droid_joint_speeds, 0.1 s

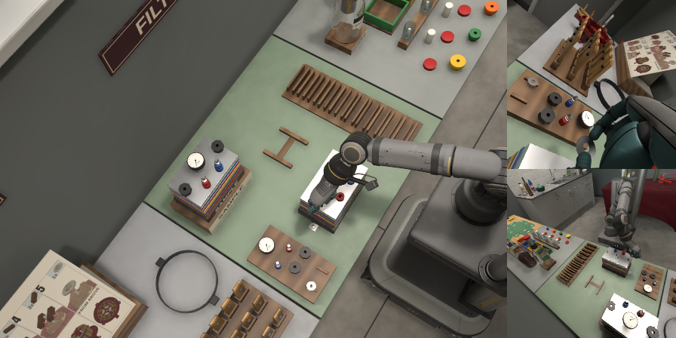R joints 85 -20 105 103 57 56 -72, 402 294 944, 0 0 -100, 35 94 0, 10, tips 14 23 91, 15 53 92, 5 38 52. Torso joints 430. Base. Camera 220 682 2215, 28 -28 -92, -83 -56 -8

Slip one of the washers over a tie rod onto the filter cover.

[0.11, -0.05, 0.07, 0.04, 0.09, -0.01, -0.12, 1.00, 0.000, 0.000, 0.000, 0.000, 0.000, 0.000, 0.000, 0.000, 0.000, 0.000, 0.000, 0.000, 0.00]
